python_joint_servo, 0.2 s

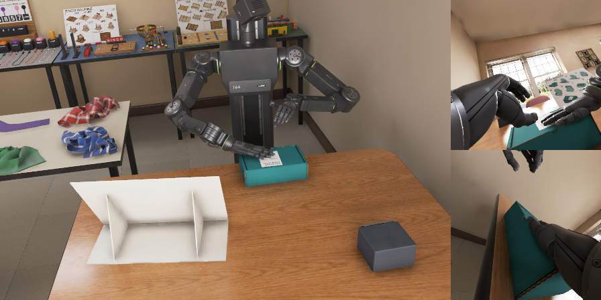R joints 59 25 -61 73 100 -46 -49, 603 6 770, 13 39 -91, 27 87 41, 26, tips 46 88 62, 22 122 80, 4 131 83, -15 124 80, -33 104 71. L joints 31 51 -52 136 -30 -50 97, 508 99 897, 76 -45 -48, -58 -10 -81, 31, tips 13 -18 104, 18 -61 105, 3 -61 105, -11 -62 102, -23 -63 92. Torso joints 558. Base. Camera 2151 17 1666, -88 -7 -47, -4 100 -8
right.servo_j([1.029, 0.440, -1.060, 1.283, 1.752, -0.803, -0.848])
right.gripper.move(0.026)
right.move_thumb(0.046, 0.088, 0.062)
right.move_index(0.022, 0.122, 0.080)
right.move_middle(0.004, 0.131, 0.083)
right.move_ring(-0.015, 0.124, 0.080)
right.move_little(-0.033, 0.104, 0.071)
left.servo_j([0.536, 0.896, -0.905, 2.365, -0.516, -0.881, 1.695])
left.gripper.move(0.031)
left.move_thumb(0.013, -0.018, 0.104)
left.move_index(0.018, -0.061, 0.105)
left.move_middle(0.003, -0.061, 0.105)
left.move_ring(-0.011, -0.062, 0.102)
left.move_little(-0.023, -0.063, 0.092)
torso.move(0.558)
base.move(0.000, 0.000, 0.000)

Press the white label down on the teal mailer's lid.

right.servo_j([1.032, 0.434, -1.073, 1.269, 1.739, -0.812, -0.845])
right.gripper.move(0.023)
right.move_thumb(0.047, 0.087, 0.063)
right.move_index(0.024, 0.119, 0.083)
right.move_middle(0.005, 0.126, 0.089)
right.move_ring(-0.013, 0.122, 0.080)
right.move_little(-0.033, 0.102, 0.072)
left.servo_j([0.539, 0.894, -0.905, 2.361, -0.513, -0.879, 1.695])
left.move_middle(0.004, -0.061, 0.105)
left.move_little(-0.023, -0.064, 0.092)
